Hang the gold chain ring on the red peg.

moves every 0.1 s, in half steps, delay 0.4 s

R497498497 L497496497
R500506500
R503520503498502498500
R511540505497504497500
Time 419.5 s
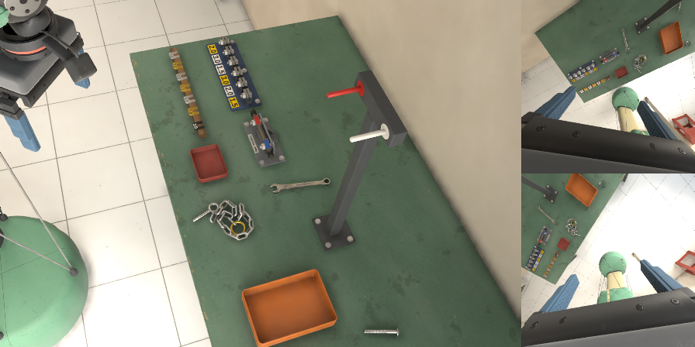C557 R442650371500600500463500407110e338616300 L514655498500600500463500407110e408625565

R521558509495506497500e534508512
R528576512493508496500e539508517
R532586515493510494494e546512516
R535594516493510494500e554516516
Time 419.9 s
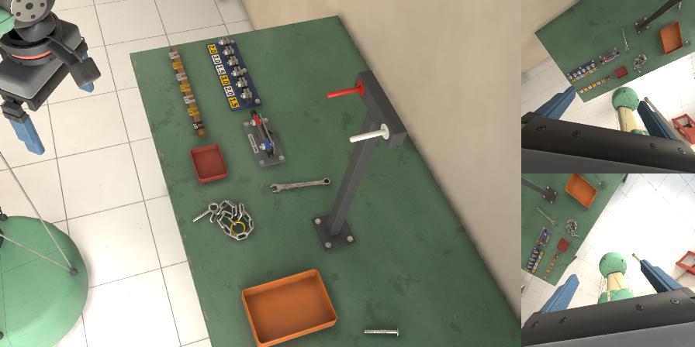C557 R443653372500600499463500407110e339617300 L514655498500600500463500407110e408625565

R537594516495510495492e557516519 L494496499
R535594518495512495500e561518521
R535592518495512495493e562520524
R537594520497510495500e565522529
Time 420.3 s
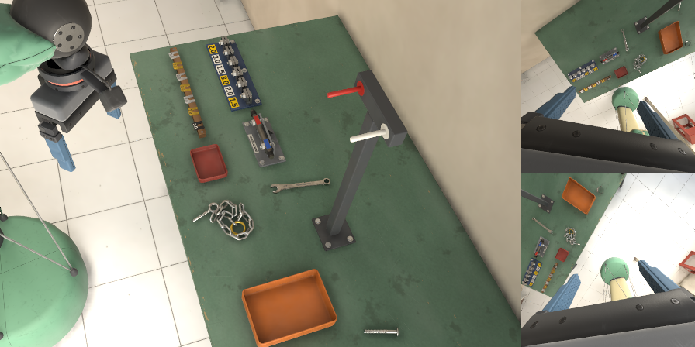C557 R451671375503600494456496410104e345618302 L514655498500600500463500407110e408625564

R536592522497510495492e567524529
R536592522497510495500e571528532
R538594525499510496493e572532534
R538592525499512496500e572536534
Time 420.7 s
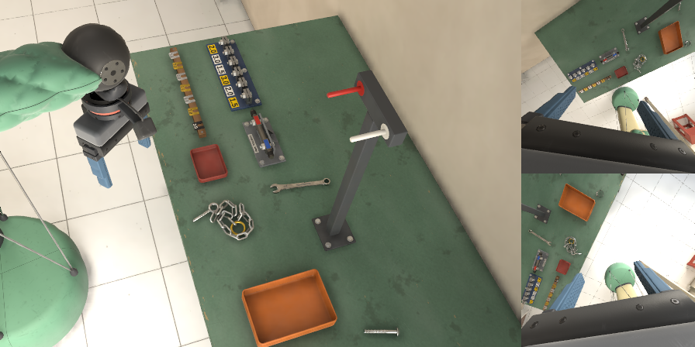C557 R459693379505599489449494414089e355621307 L514655498500600500463500407110e408625565

R538592525499512496492e576540535
R536590524501510496500e574542537
R537592527500510498493e575546539
R535590526502510498500e575552539
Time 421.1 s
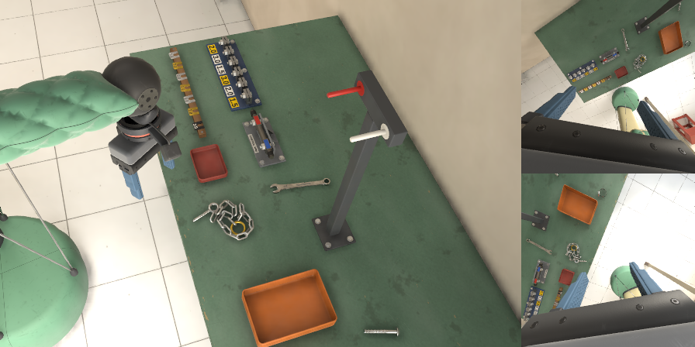C557 R468714385507599487442494419074e367625313 L514655498500600500463500407110e408625565

R537590529503510497492e575556539
R537592529502510498500e575562541
R539592529502512498497e573566541
R538590531504512499500e571570540
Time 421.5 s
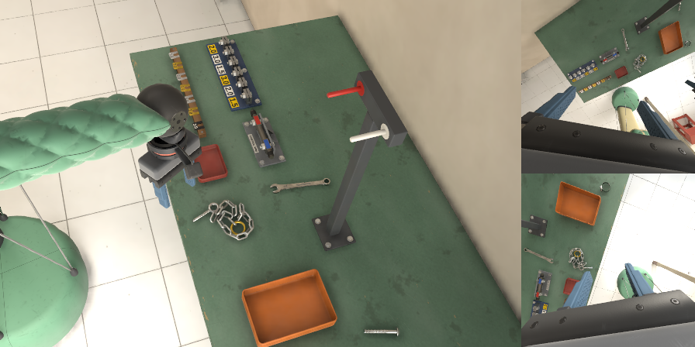C557 R477734391507599486435494424059e380632320 L514655498500600500463500407110e408625565

R536588530504510499500e567574539
R534590530506510499500e565578539
R536592532506510499500
R536588532506510501500
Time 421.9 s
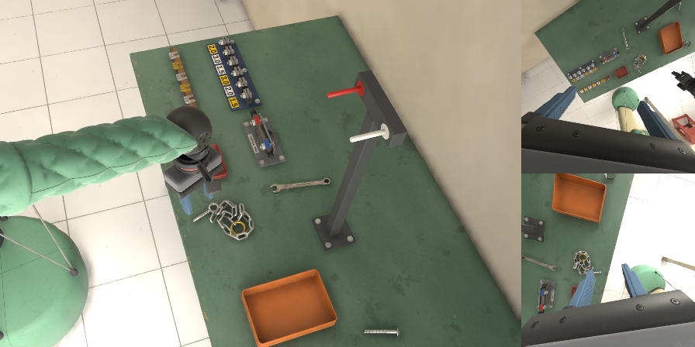C557 R486755397507599488429496430048e394642328 L514655498500600500463500407110e408625565

R536592532506510501500
R536590530508510502500e553596538
R534590532508510502500
R530582531508510502500
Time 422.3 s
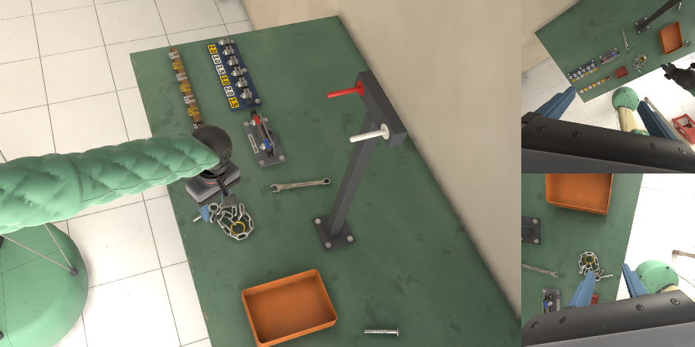C557 R495775405505599491424498435048e406655336 L514655498500600500463500407110e408625565

R527572528508510502500
R520552521506506501500e528596512
R513536513504504501500e521586505
R505518503e515556507
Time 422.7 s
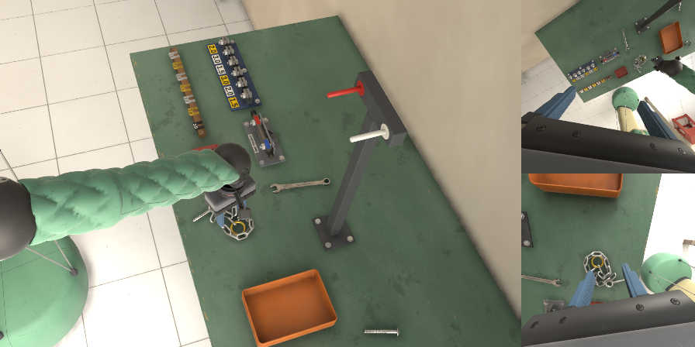C557 R502794411502600495419499441048e416673343 L514655498500600500463500407110e408625565

R500506502
hold
hold
R498496500
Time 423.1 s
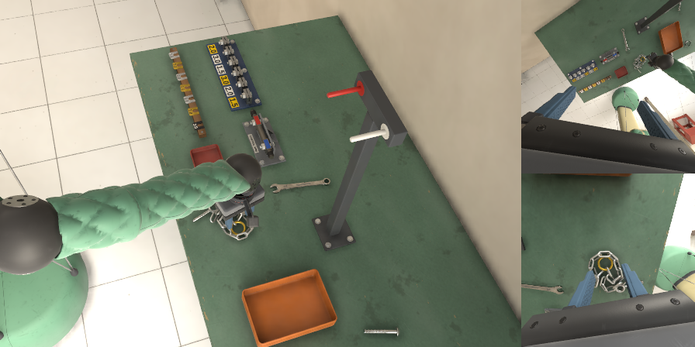C557 R507807416500600500416500445048e421689345 L514655498500600500463500407110e408625565

hold
hold
hold
hold
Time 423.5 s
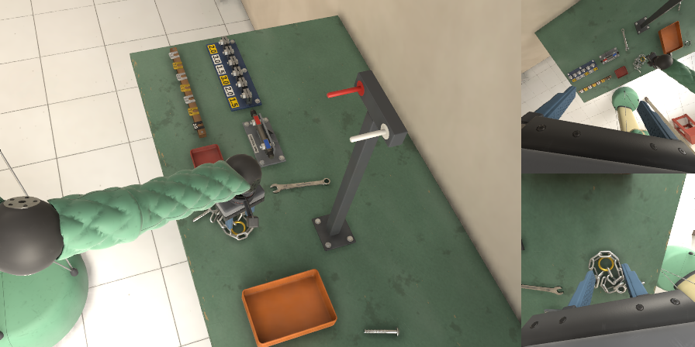C557 R507808416500600500416500445048e421690345 L514655498500600500463500407110e408625565

R495494497
R495492497
hold
hold
hold
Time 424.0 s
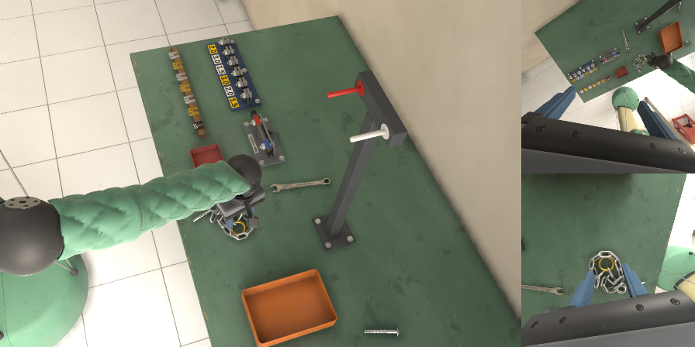C557 R508808416500600500416500445048e421690345 L514655498500600500463500407110e408625565

R497510503500502500469
R498526510
R499542516
R500552516
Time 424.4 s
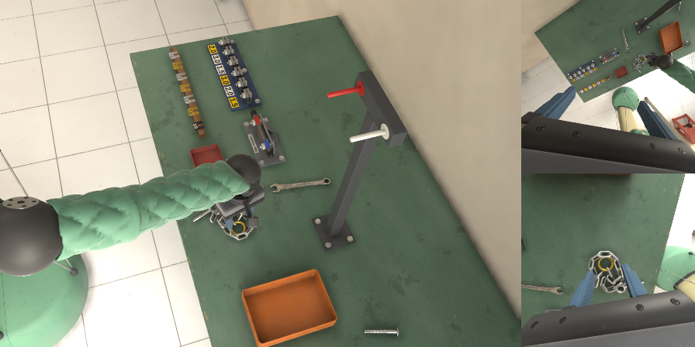C557 R507807416500600500416500445048e421690345 L514655498500600500463500407110e408625565

R499550512
R497540503e510562510
R496526499e506556501
R497516497500500500517e504552501
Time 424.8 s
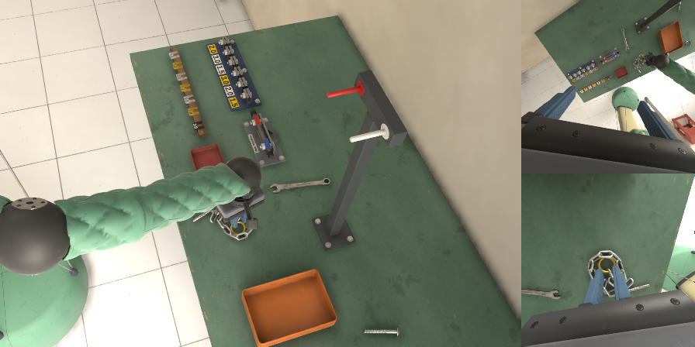C557 R508815419500600500416500446017e422694347 L514655498500600500463500407110e408625565

R498506498
R499502496500500498530
R501498494
R502500490500500500508
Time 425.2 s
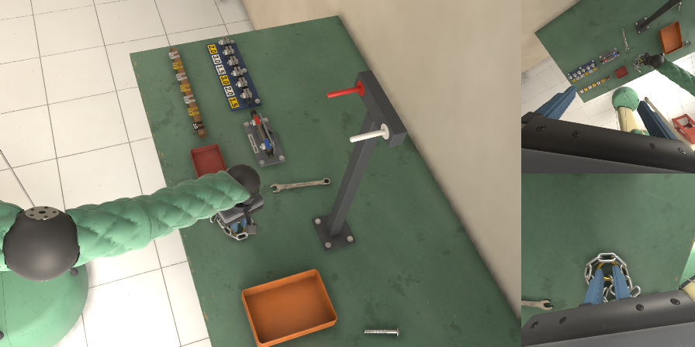C557 R508823420500600500416500446017e424702348 L514655498500600500463500407110e408625565

R502500490
R502502492
R502502492
hold
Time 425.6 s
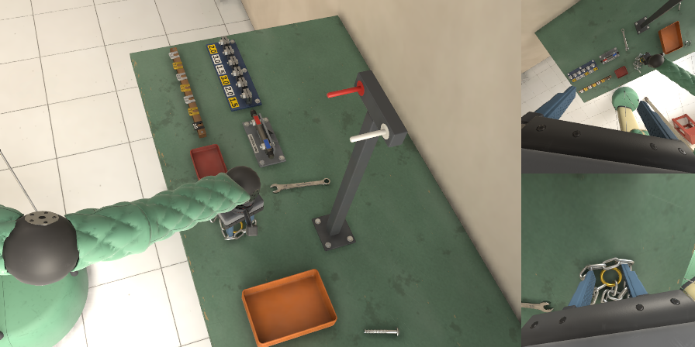C557 R508824419500600500416500446055e424705347 L514655498500600500463500407110e408625565

hold
R498502498
hold
hold
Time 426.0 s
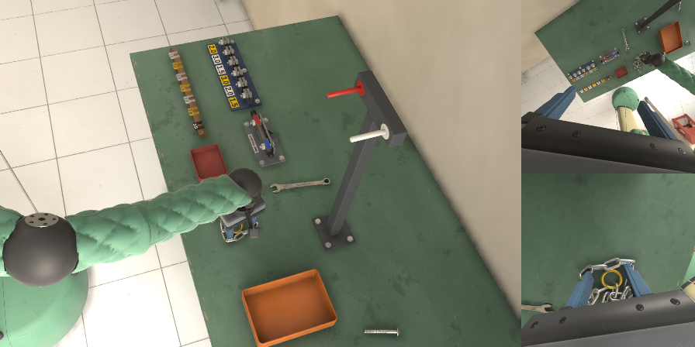C557 R509824418500600500416500446055e424705346 L514655498500600500463500407110e408625564

R498496498
R497490497500502500490
R491492502500512500500
R484492507500520498488
R487494505500516498500
R494494501500506500500
hold
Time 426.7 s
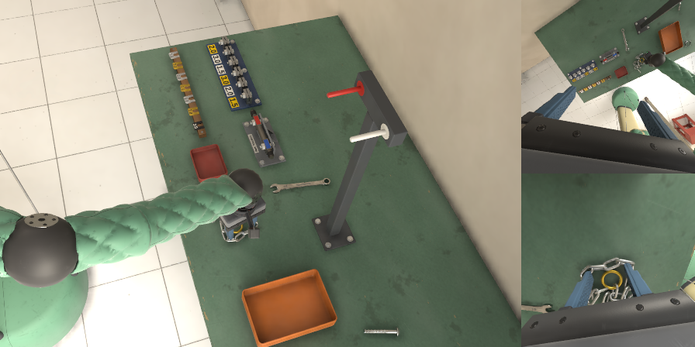C557 R509823417500600500415500447056e423705346 L514655498500600500463500407110e408625564

R498498500500500500488
hold
hold
R496502499
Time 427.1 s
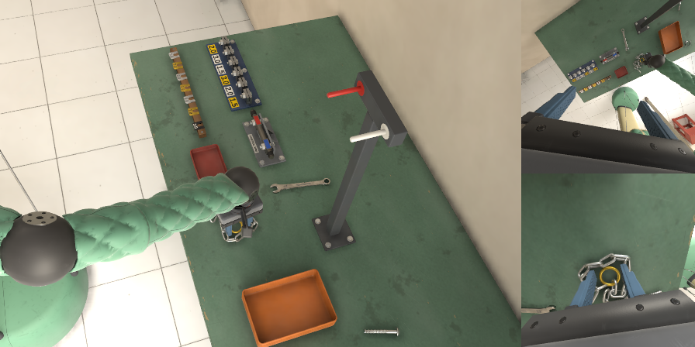C557 R507823418500600500410500456044e423703346 L514655498500600500463500407110e408625565

R496508499
R498508500
R498504500500500500513
R496500499
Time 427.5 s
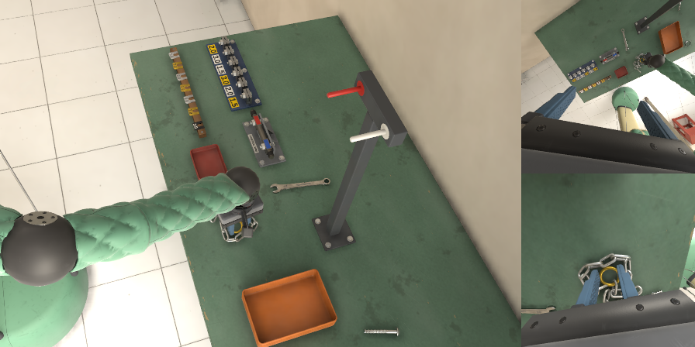C557 R507823418500600500410500456032e423703346 L514655498500600500463500407110e408625565

R494498499500500500527
R494498499
R492498500
R491498502
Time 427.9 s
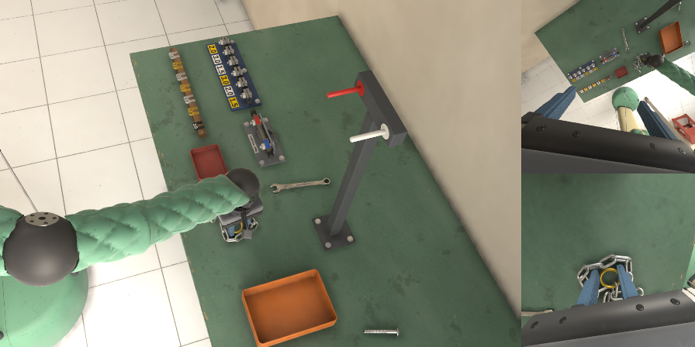C557 R507825418500600500410500456032e424705347 L514655498500600500463500407110e408625565

R493498503
hold
hold
hold
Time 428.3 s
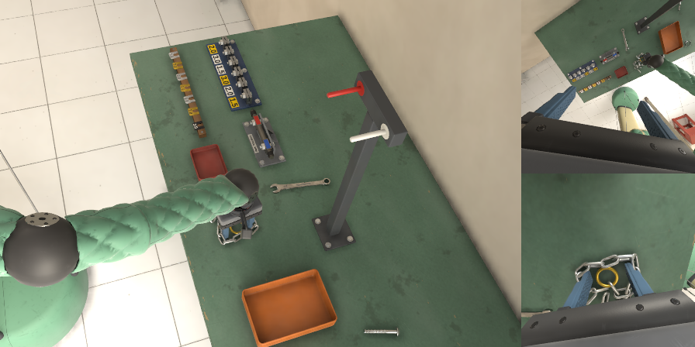C557 R507825419500600500410500456059e424705346 L514655498500600500463500407110e408625565

R500496502500500500491
R501498506500500500488
R500500508
R499502506
R498504502
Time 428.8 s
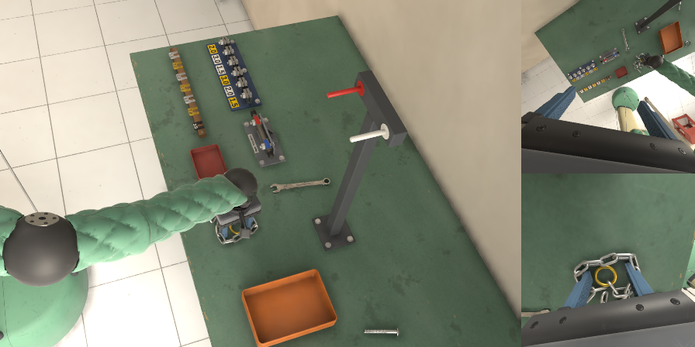C557 R506826419500600500410500456059e424705346 L514655498500600500463500407110e408625565

R498506500
R498504500
hold
hold
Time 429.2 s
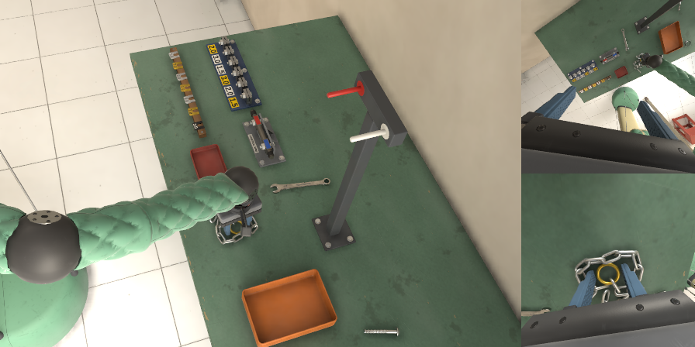C557 R507826421500600500410499456047e424706348 L514655498500600500463500407110e408625565

hold
R496500499500500500460
R496500499500500500460
R496500499500500500460
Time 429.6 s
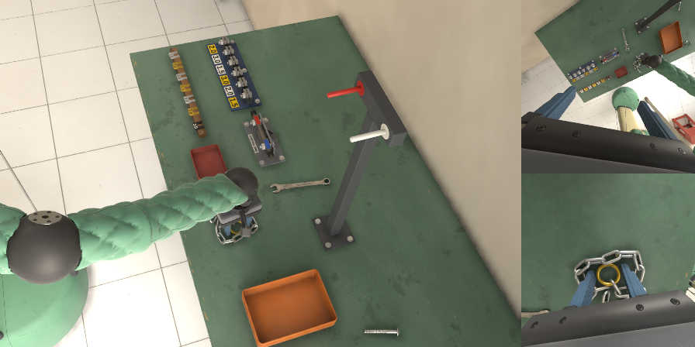C557 R507827421500600500410500456047e424706348 L514655498500600500463500407110e408625565

hold
R498502500500500500490
R498500500500500500490
R498498500500500498490
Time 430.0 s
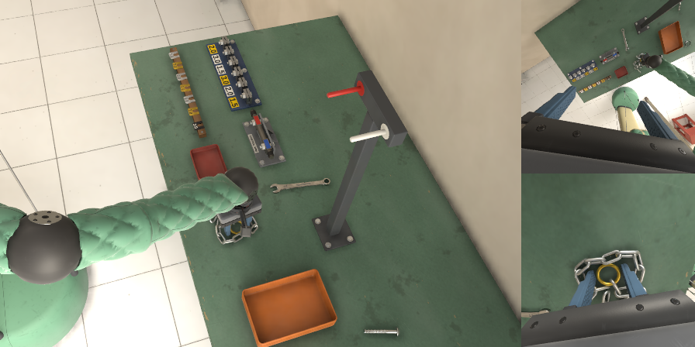C557 R507827421500600500410500456046e424706348 L514655498500600500463500407110e408625565

R498486500499498496500
R498468500500496492500
R500442500499494485500
R502422500498492479500e492440498
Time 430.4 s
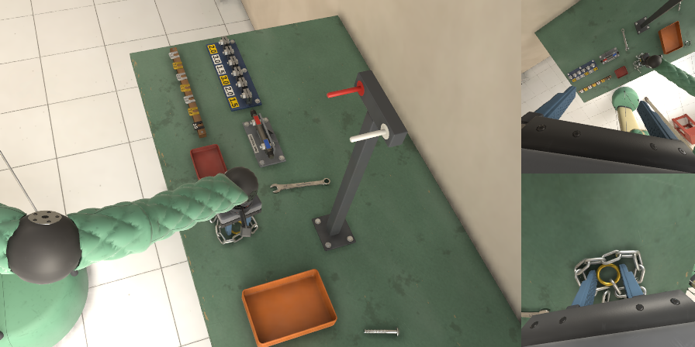C557 R507827421500600500410500456041e424707348 L514655498500600500463500407110e408625565

R506406501498490473500
R510396502498488471500
R514390501499486469500
R518388500499486469500e477424501
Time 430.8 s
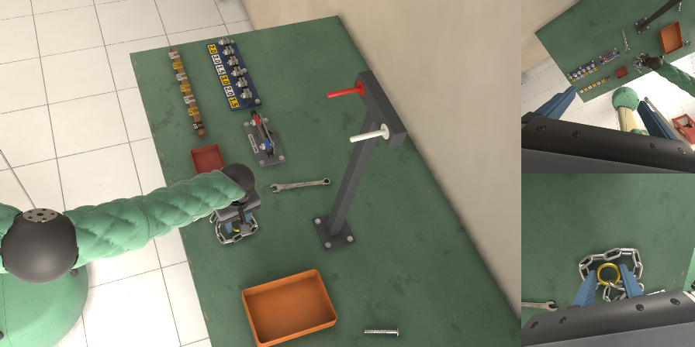C557 R507821421506600500412505453041e423700346 L514655498500600500463500407110e408625565

R520386500497486467500e476424505
R520384502497486467500e475432503
R520388500499488467500e475442501
R523390499499488467500e476448499
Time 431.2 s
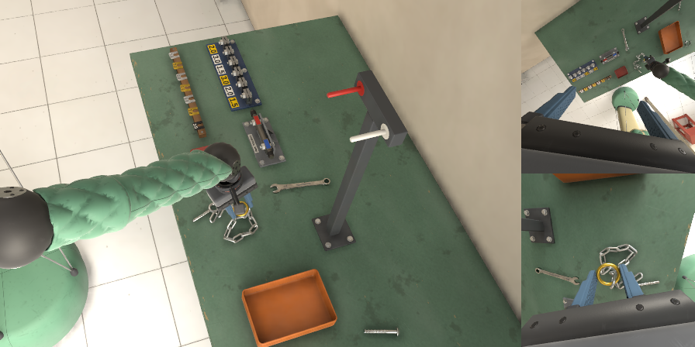C557 R510800421527596500419523445041e418680344 L514655498500600500463500407110e408625565

R525386497499486467500e476452497
R525388497499486467500e477460495
R527388498499486465500e479470491
R527388500497486465500
